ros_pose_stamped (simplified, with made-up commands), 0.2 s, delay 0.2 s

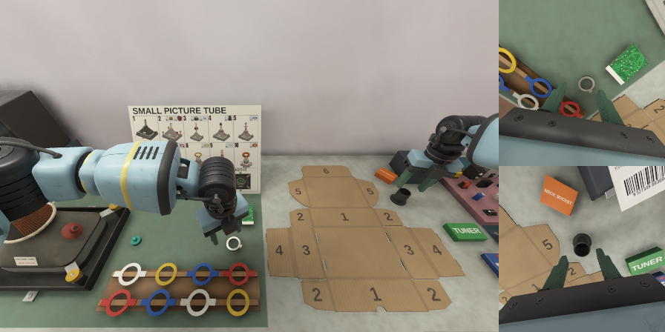R 590 -518 80, -1 2 -100, -26 -97 -1, 52. L 438 58 71, 0 0 -100, 51 -86 0, 56. Base. Head 0 44. Camera 197 -1 554, 72 0 -70, -1 -100 0
right_pose: {position: {x: 0.5896, y: -0.5176, z: 0.0804}, orientation: {x: -0.992, y: 0.129, z: 0.007, w: 0.007}}
right_gripper: {position: 0.0525}
left_pose: {position: {x: 0.4379, y: 0.0582, z: 0.0711}, orientation: {x: -0.964, y: -0.265, z: 0.001, w: 0.001}}
left_gripper: {position: 0.0564}
base: {forward: 0.0000, left: 0.0000, turn_left: 0.000}
head: {pan: -0.006, tilt: 0.772}

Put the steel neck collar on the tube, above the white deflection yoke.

right_pose: {position: {x: 0.5896, y: -0.5176, z: 0.0813}, orientation: {x: -0.992, y: 0.128, z: 0.005, w: 0.005}}
left_pose: {position: {x: 0.4405, y: 0.0465, z: 0.0600}, orientation: {x: -0.964, y: -0.265, z: 0.000, w: -0.002}}
base: {forward: -0.0001, left: 0.0000, turn_left: 0.000}
